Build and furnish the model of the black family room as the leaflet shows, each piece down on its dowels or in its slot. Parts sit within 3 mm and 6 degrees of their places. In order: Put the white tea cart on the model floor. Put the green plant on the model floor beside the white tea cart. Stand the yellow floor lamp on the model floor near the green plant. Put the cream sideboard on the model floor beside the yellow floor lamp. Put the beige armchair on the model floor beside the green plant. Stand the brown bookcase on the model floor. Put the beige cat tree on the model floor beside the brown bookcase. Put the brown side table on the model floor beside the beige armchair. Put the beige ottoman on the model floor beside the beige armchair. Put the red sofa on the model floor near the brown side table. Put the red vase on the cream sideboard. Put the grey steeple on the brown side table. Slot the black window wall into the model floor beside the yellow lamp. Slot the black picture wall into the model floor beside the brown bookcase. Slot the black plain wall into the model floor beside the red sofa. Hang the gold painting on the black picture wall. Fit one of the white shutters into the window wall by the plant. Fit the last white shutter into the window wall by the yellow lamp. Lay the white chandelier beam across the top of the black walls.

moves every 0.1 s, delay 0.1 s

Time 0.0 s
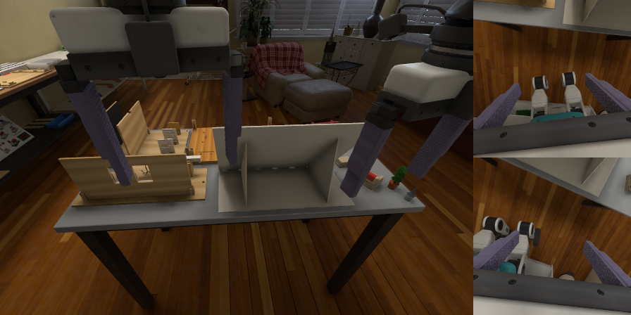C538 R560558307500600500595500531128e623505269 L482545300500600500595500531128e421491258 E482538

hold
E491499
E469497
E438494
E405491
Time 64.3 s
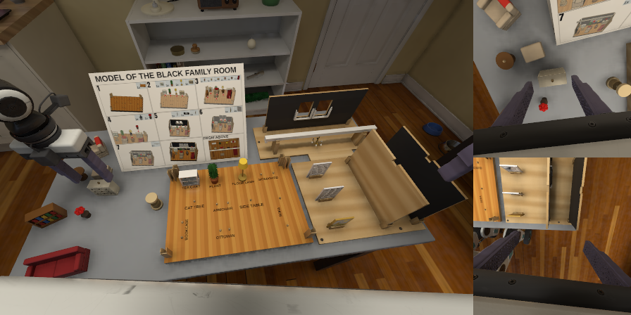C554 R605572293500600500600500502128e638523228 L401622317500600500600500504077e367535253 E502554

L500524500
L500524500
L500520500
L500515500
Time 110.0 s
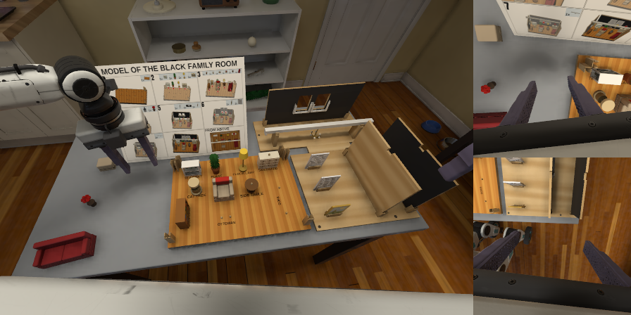C554 R605572293500600500600500502128e638522228 L431617326501600500594499534062e379532274 E502554

L445509522500506501500
L447510522500506501500
L452510521501505501500e499502498
L458510518501504501500
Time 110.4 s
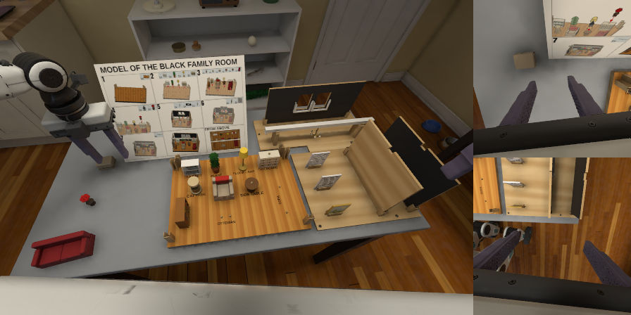C554 R605571293500600500600500502128e638522228 L406620336500600499597500525062e376534270 E502554

L469514513
L483520508
L493518504
hold
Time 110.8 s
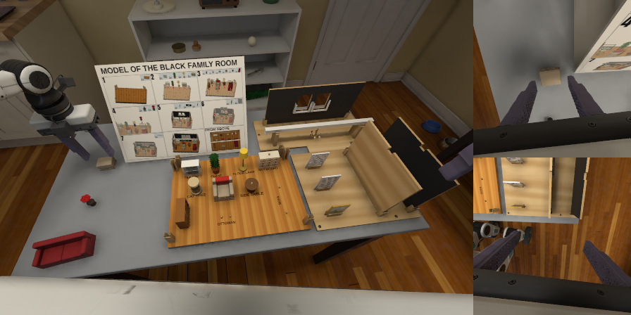C554 R605572293500600500600500503128e638522228 L392628341500600500598500521062e377537272 E502554

hold
L500500500
L500501500500501500500
hold
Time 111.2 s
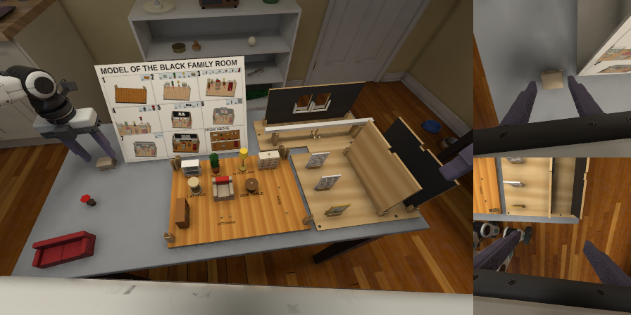C554 R605572293500600500600500502128e638522228 L392630342499600500598501521062e377538272 E502554

hold
L501510500
L501520500
L500522500
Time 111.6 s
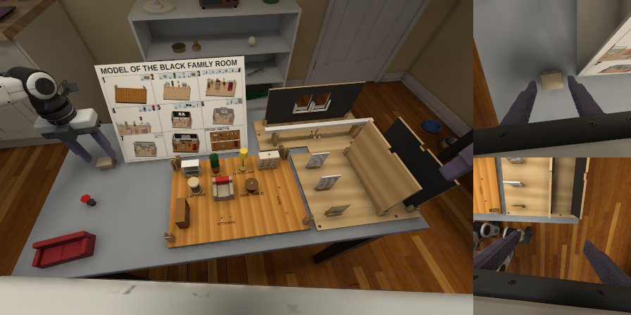C554 R605572293500600500600500502128e638522228 L392633342500600500598500520062e378540273 E502554

L499518500
L500510500
hold
hold
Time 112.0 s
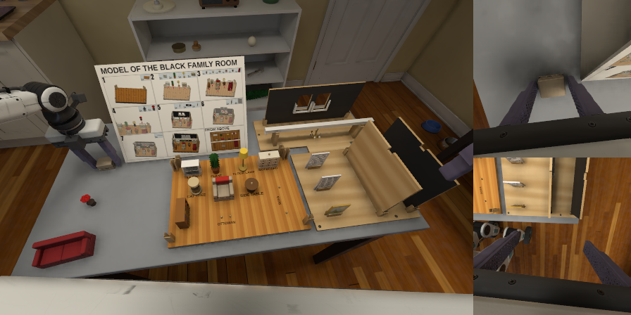C554 R605572293500600500600500502128e638522228 L392639342500600500598500520062e379542274 E502554

L500500500500500500481
hold
hold
hold
hold
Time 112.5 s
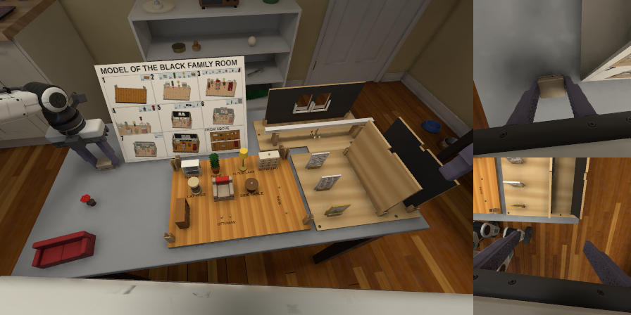C554 R605572293500600500600500502128e638522228 L392639342500600500598500520048e379542274 E502554

hold
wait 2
L500486500
L500473499e494485493
L503468498
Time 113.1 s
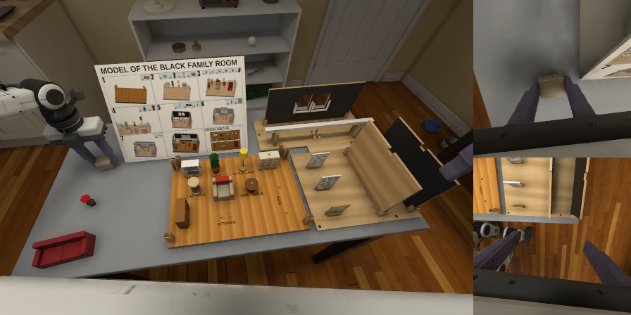C554 R605572293500600500600500502128e638522228 L392635342500600500598500520048e379541273 E502554

L508470496
L517474492
L526478488500501500500
L536484484
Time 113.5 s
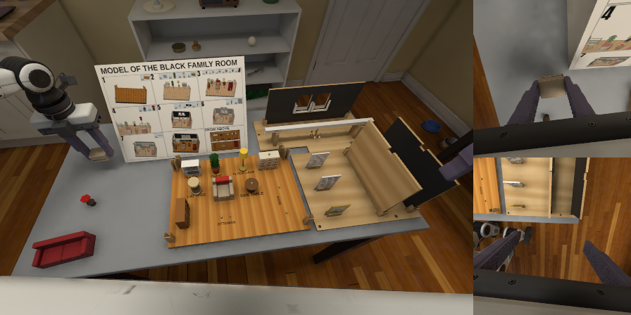C554 R605572293500600500600500502128e638522228 L397623339499600500598501520048e376535270 E502554

L544491480
L550495477499501499500e504495504
L554496476e507495510
L555496475499501500500e509497513
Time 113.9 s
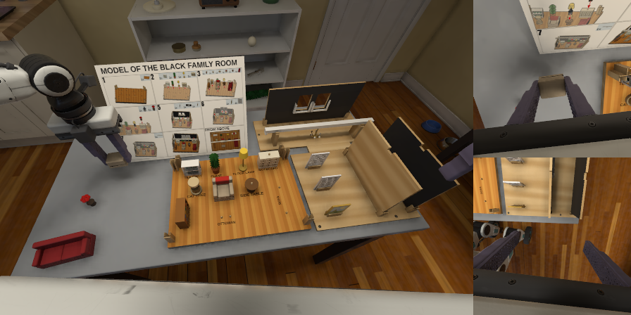C554 R605572293500600500600500502128e638522228 L418619330499600501598500519048e376533270 E502554

L555497475499502500500e513498517
L555497475e516498520
L555496475500501499500e518498521
L555496475500501499500e524498525
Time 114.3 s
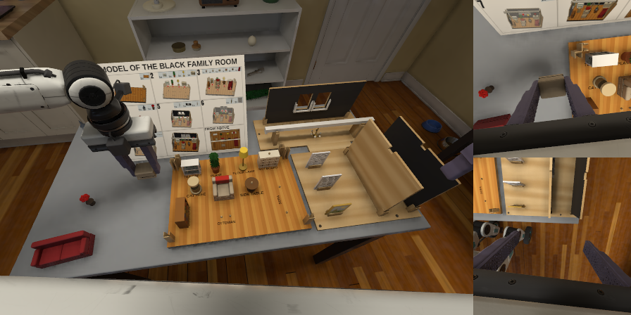C554 R605571293500600500600500502128e638522228 L442616319499600501599501517048e381531277 E502554

L554497475499502499500e529499527
L555496475
L555496475500501499500
L554496475500501499500
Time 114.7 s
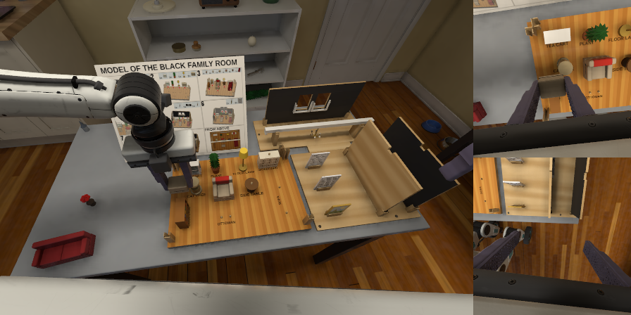C554 R605572293500600500600500502128e638522228 L466615308499600500599501515048e394531289 E502554

L552499476
L545506479e542504519
L537514483500501499500e537507515
L525523489e527512509
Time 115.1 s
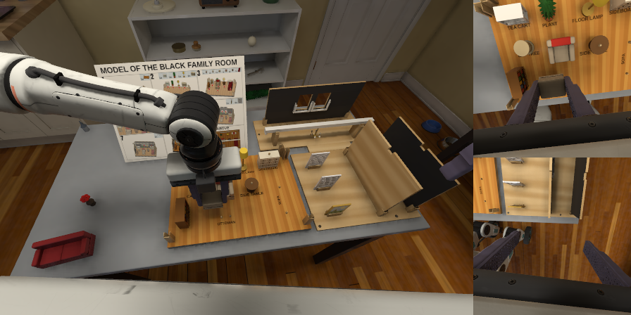C554 R605572293500600500600500502128e638522228 L489618298499600500599501514048e417533301 E502554

L514529494e516518504
L505529498e507518501
L501525500
L500515500
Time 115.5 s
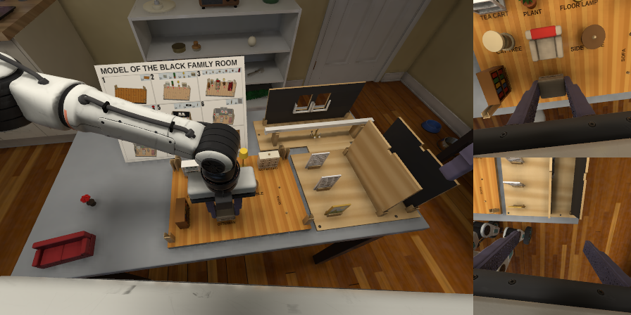C554 R605572293500600500600500503128e638522228 L493629296500600500599500513048e422539302 E502554

L500504500
hold
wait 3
L499502500
L499504501
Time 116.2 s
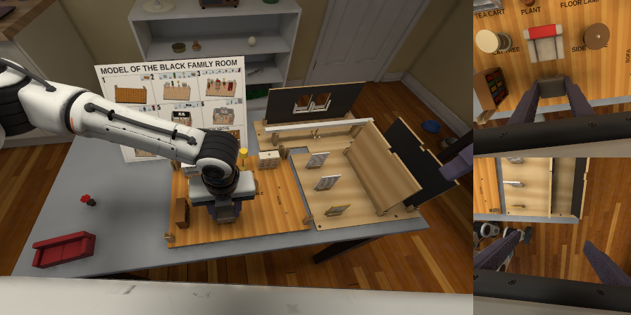C554 R605572293500600500600500502128e638522228 L493631296500600500599500513048e422541302 E502554

L500505501501500500500
L500505500
L500506500
L500505500
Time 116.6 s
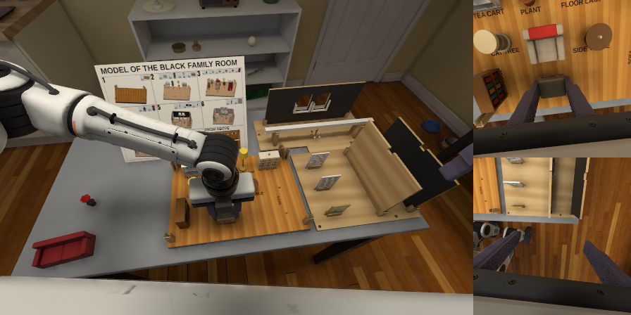C554 R605572293500600500600500502128e638522228 L493633297500600501599500513048e422542302 E502554

L500503500
hold
hold
L500501500500500500510
L500501500500500500509
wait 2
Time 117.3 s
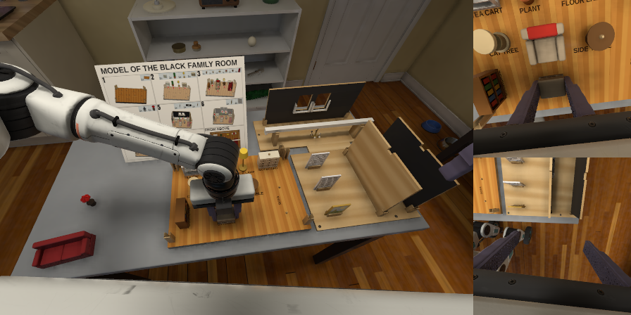C554 R605572293500600500600500502128e638522228 L493634297500600501599500513048e422543302 E502554

hold
hold
L500493500
L500480500
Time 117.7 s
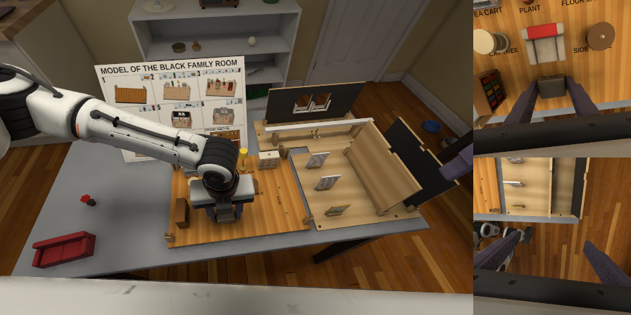C554 R605572293500600500600500502128e638522228 L493634296500600501599500513057e422543302 E502554

L498471500
L496469500
L489472500500497500500
Re500500500 L479477501501491501500e479483494
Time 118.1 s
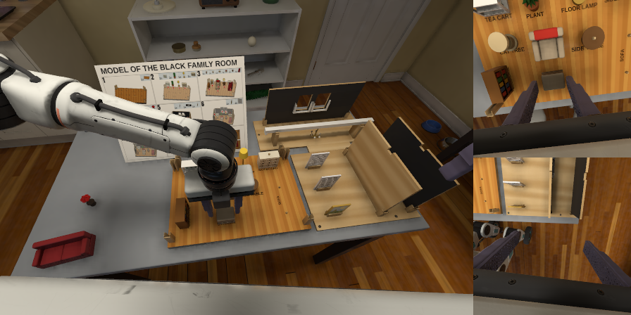C554 R605572293500600500600500502128e638522228 L492622297500600501599500514057e418536301 E502554

L467483501502486501510e471485489
L457490502502481501500e460490483
L449494502503476501500e456493477
L444494502504472502500
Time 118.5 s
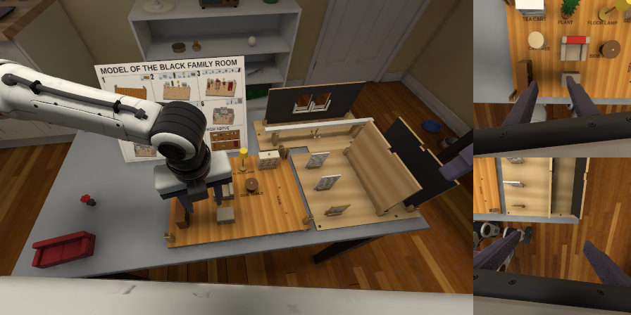C554 R605572293500600500600500502128e638522228 L478616297499600504594500533057e406531297 E502554

L442495499503470503500
L443496497503469504500
L444496495503469505500
L446497491502469505500
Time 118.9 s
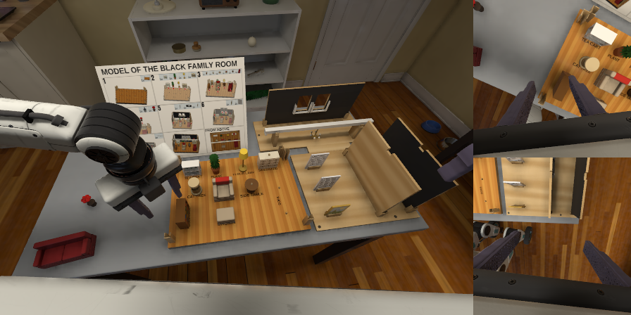C554 R605573293500600500600500503128e638523228 L451614296492599508566500575067e382531277 E502554

L446498487502468505500
L446499484502468505500
L445499481501469505500
L445499477500470505500
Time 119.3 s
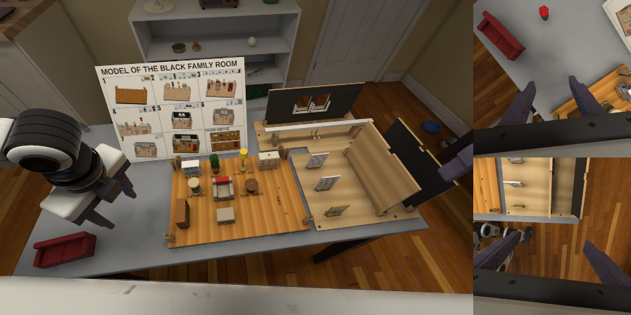C554 R605573293500600500600500502128e638523228 L430613291483598505529500596067e371532262 E502554

L447500475500472505500
L450502476500476505500
L458507480499481504500
L467515485499487503500e498506468
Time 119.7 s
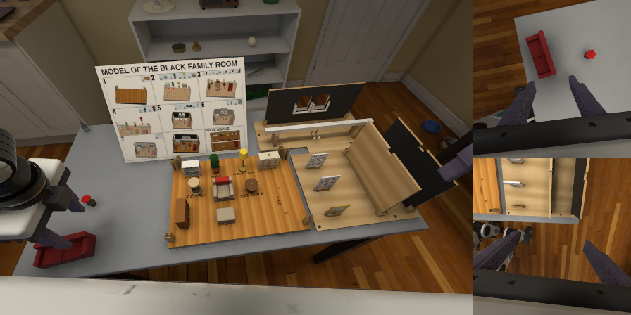C554 R605572293500600500600500502128e638523228 L406613280477597497487500599067e364535237 E502554

L478522490499493502500e500506482
L489524495
L497518498
L500509500
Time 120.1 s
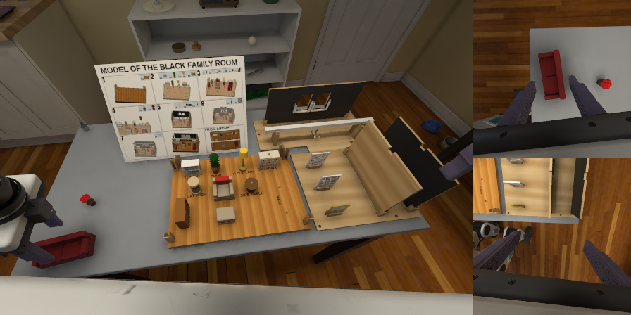C554 R605571293500600500600500502128e638522228 L396621275475597493474501596067e363536228 E502554

hold
hold
hold
L498510498
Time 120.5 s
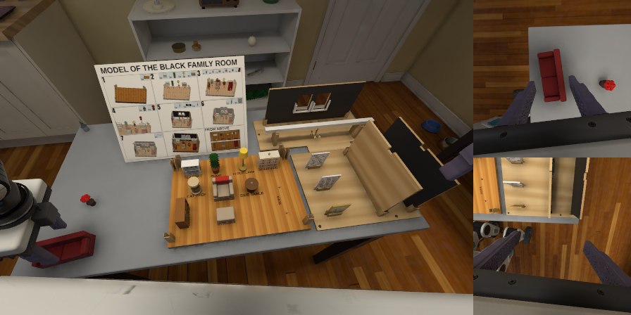C554 R605572293500600500600500502128e638522228 L396623275475596493474501597067e363536229 E502554

L495521497
L493526497
L493526498
L495522498
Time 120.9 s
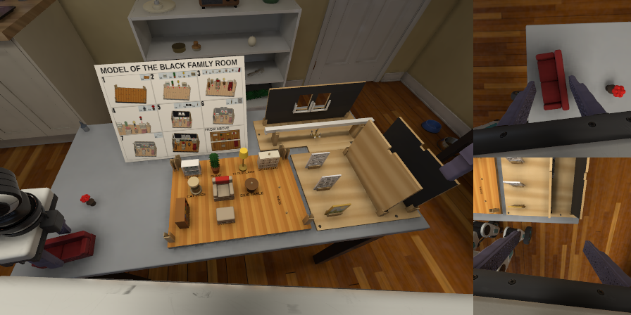C554 R605572293500600500600500503128e638522228 L394632274475596492474501597067e363536230 E502554

L496517499
L497509500
L499503500
L500500500
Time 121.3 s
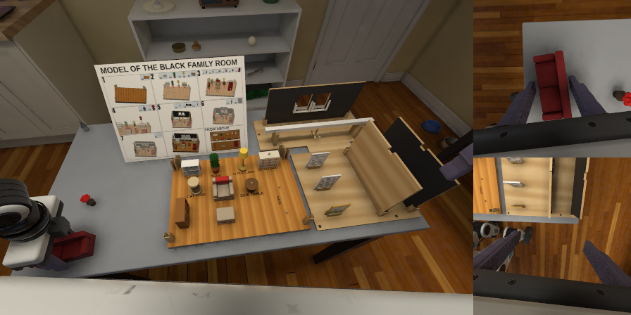C554 R605572293500600500600500502128e638522228 L392638274475596493474501597067e363537232 E502554

L500500500500500500481
hold
hold
hold
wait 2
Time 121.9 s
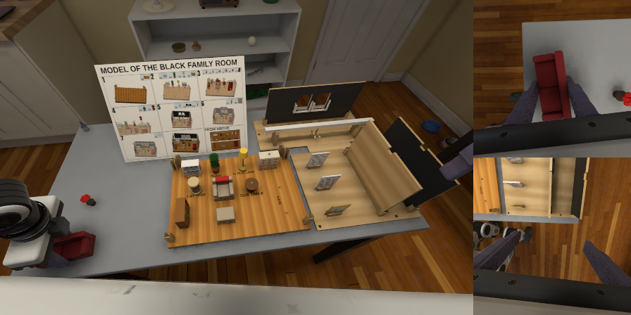C554 R605572293500600500600500502128e638522228 L392638274475596493474501597052e363537232 E502554

hold
L500500500500500500495
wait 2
L502487501
L506475503501502500500
L515473508500505500500
L524476515500508500500
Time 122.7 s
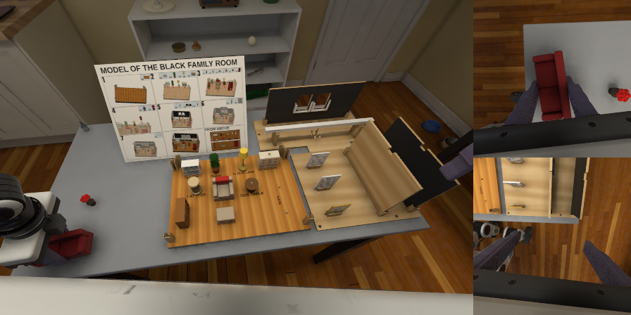C554 R605572293500600500600500502128e638522228 L394631275475597494476500597052e363536231 E502554

L533478521500511500500
L539478524500513500500e508495550
L544478525499516500500e514492557
L548478525500518500500e520491558
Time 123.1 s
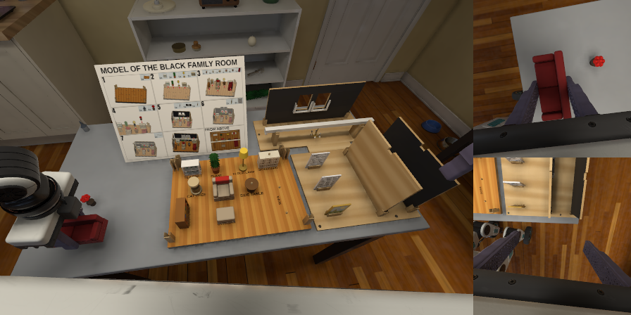C554 R605572293500600500600500503128e638522228 L407623283474597498491500600052e365536244 E502554

L552482522500519500500e527492559
L555486519500521500500e534491559
L557490517500522499500e539493554
L558493515500522499500e543495549
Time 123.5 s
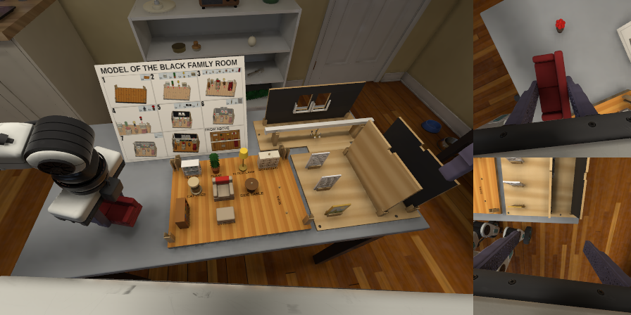C554 R605572293500600500600500502128e638522228 L433614294474596506525501597052e381531277 E502554

L559497512500522499500e549497545
L560498510500523499500e550498539
L560499509500523499500e552498533
L560500509500523499500
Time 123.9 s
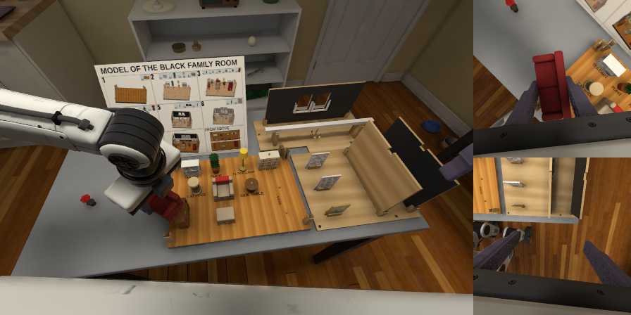C554 R605572293500600500600500502128e638522228 L455613299477596513552501585052e398530292 E502554

L560500509500523499500
L560500508500523499500
L560500508501522499500e549500512
L560500509501521499500e549499508
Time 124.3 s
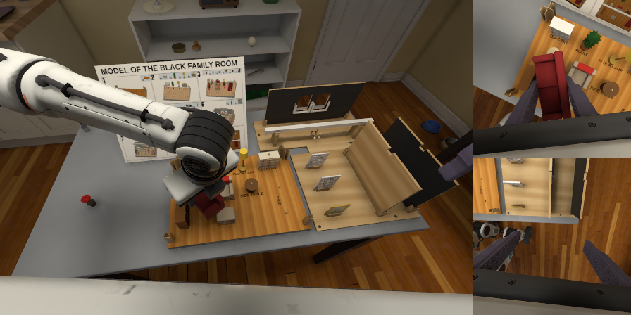C554 R605572293500600500600500502128e638523228 L485613303484597520581501559052e427531303 E502554

L560499509500520499500e548500504
L560499508500519499500
L559500508501518499500
L557503508501516499500
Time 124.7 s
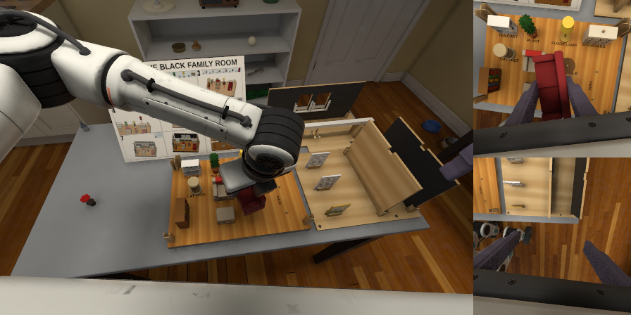C554 R605572293500600500600500502128e638522228 L509612306489597524594501535052e444531305 E502554

L549510507500513499500
L539518506500510499500e529510493
L525525505501506498500
L513529504
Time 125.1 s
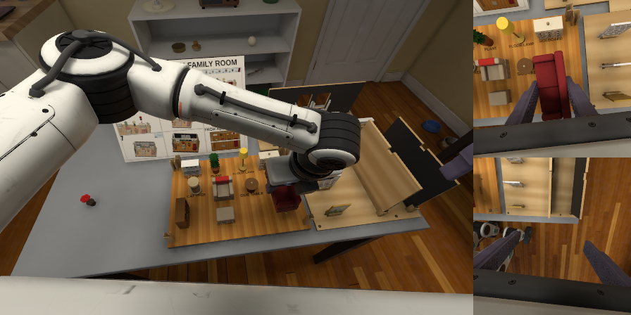C554 R605572293500600500600500502128e638522228 L532619309495597525599501514052e463537301 E502554

L504529503
L500525501500500500500
L499514500
L500504500
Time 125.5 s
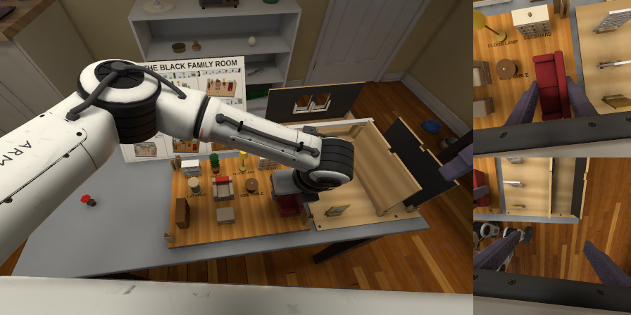C554 R605572293500600500600500503128e638522228 L534629310496597526599500513052e465543300 E502554

hold
hold
L499501501
L499503501501501500500
L499505501
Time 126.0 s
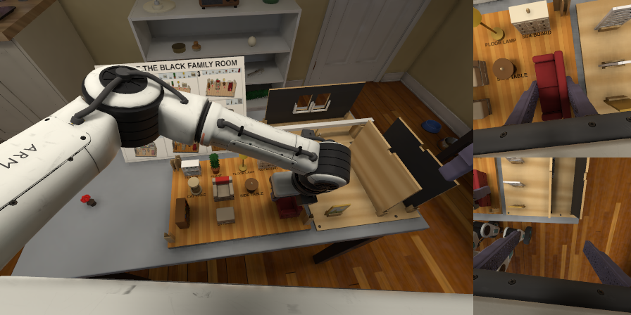C554 R605572293500600500600500502128e638522228 L534631310496596526599500513052e465543300 E502554

L500505500
L500505500
L500505500
L500504500
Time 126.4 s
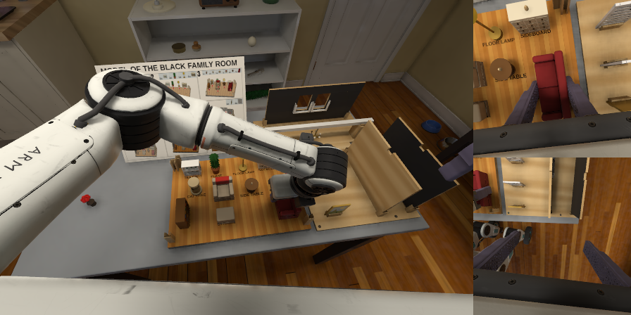C554 R605572293500600500600500502128e638522228 L534633310496596527599500513052e465545300 E502554

hold
hold
L500500500
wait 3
L500500500500500500510
L500500500500500500508
hold
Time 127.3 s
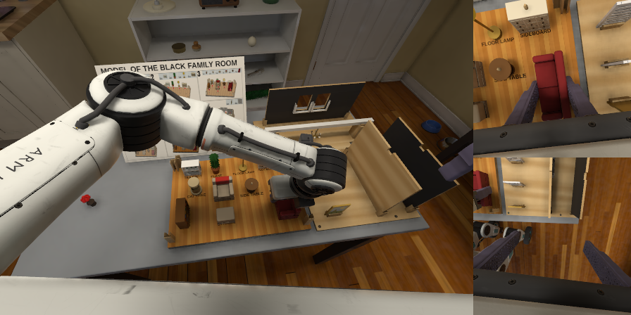C554 R605572293500600500600500502128e638522228 L534634310496596527599500513052e465545300 E502554

hold
L500495499
L501484496
L501474493
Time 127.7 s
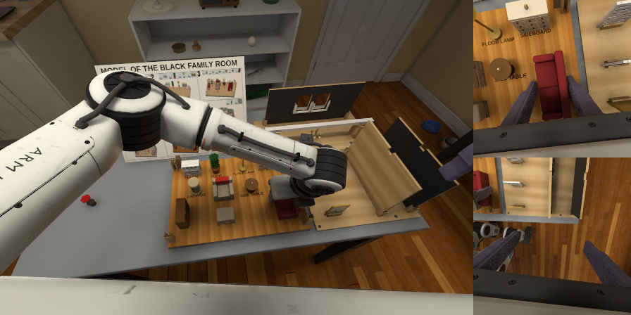C554 R605572293500600500600500502128e638522228 L534633310496596527599500513060e465545300 E502554

L500469493
L498468494
L494469497e491481504
L485474499e485482505
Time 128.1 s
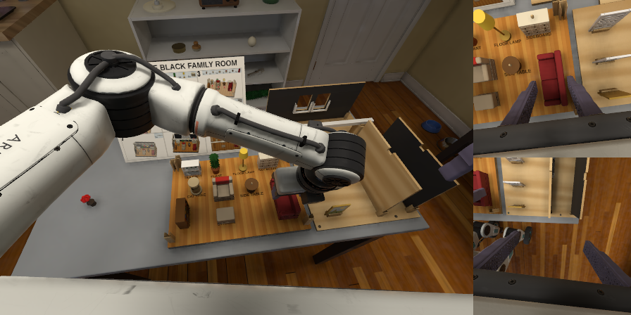C554 R605572293500600500600500502128e638522228 L534620307497596527599500513060e464538301 E502554

L472481501499500500500e472486507
L461489501498500500479
L450497501497500500500
L444500501497500500500
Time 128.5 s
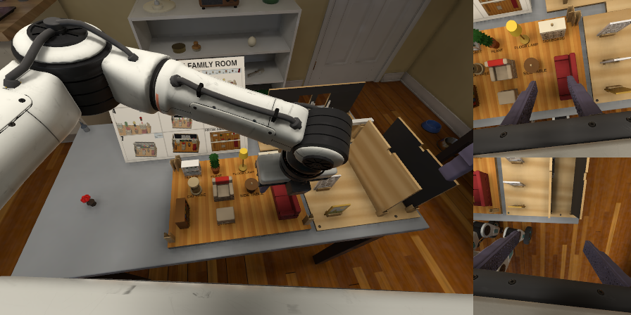C554 R605572293500600500600500503128e638523228 L520611307497597525599500512060e446532305 E502554

L440502500496500500500e441496498
L438502500496500501500
L437502501496500501500
L437502501496500500500
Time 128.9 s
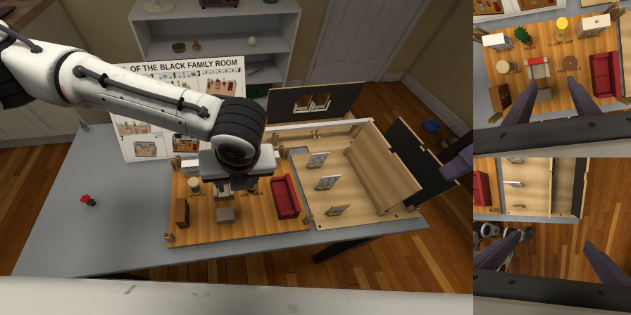C554 R605572293500600500600500502128e638522228 L493611307498598521599499512048e417531301 E502554

L436502500495500501500e438498473
L437502500495500501500e441497467
L438502501496500500500e443498460
L437502500496500500500
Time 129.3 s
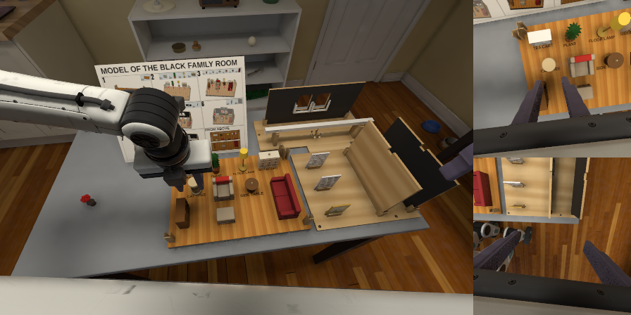C554 R605572293500600500600500502128e638523228 L469612307499599515599499512039e396531291 E502554

L437501500495500501500
L438501501495500501500
L438501501496500501500
L437501501497500501500
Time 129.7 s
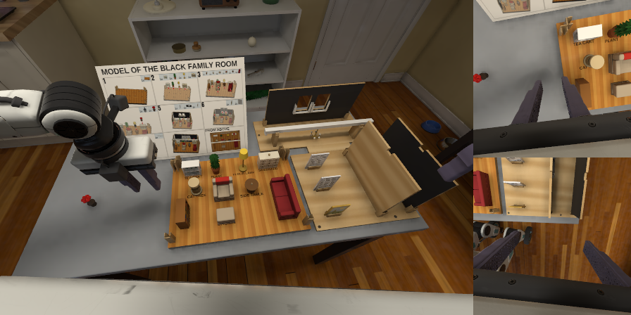C554 R605573293500600500600500502128e638523228 L441613307500600508599499511039e375532269 E502554

L437501501497500500500
L439502501496500500500
L442503501497500501500
L448506501498500501500
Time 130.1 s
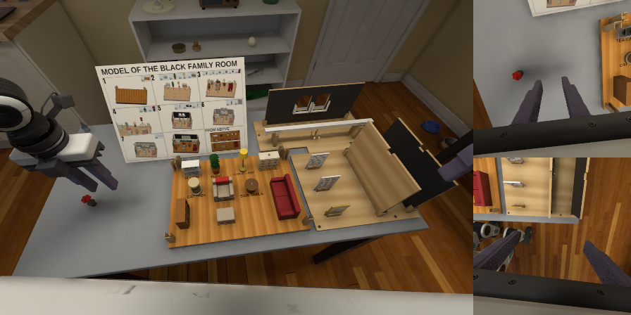C554 R605572293500600500600500502128e638523228 L414614307501600503599499511039e366534248 E502554

L459514500498500501500
L471521500
L484525501
L494522501
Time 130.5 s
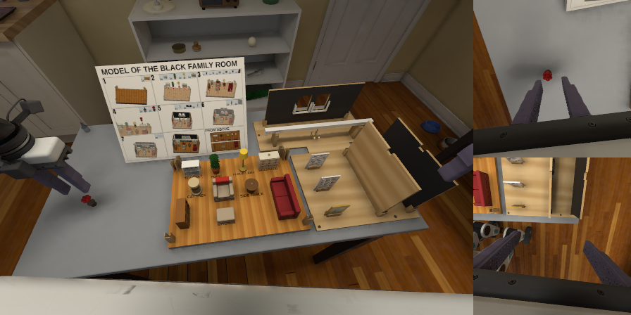C554 R605572293500600500600500502128e638523228 L394621307500600500599500512039e364535241 E502554

L499511500
L500503500
L500500500
hold
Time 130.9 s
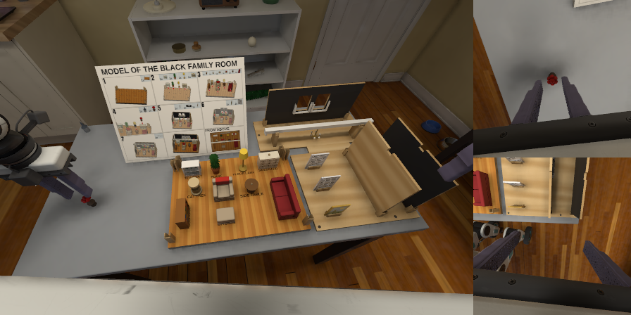C554 R605573293500600500600500502128e638523228 L394625307500600500599500511039e364536242 E502554

L500503500
L501513500
L501521499
L500524500
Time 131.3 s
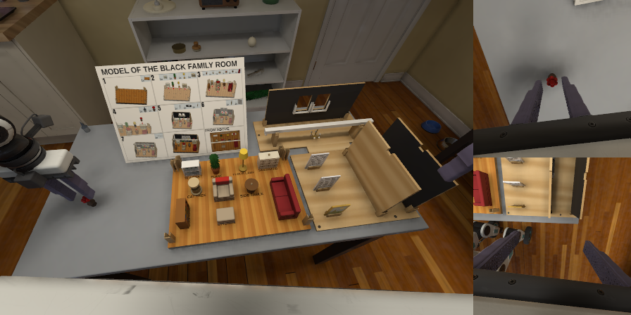C554 R605573293500600500600500502128e638523228 L394629307500600500599500511039e364536242 E502554

L500523500
L500519500
L500513501e501500507
L500506500e501499505
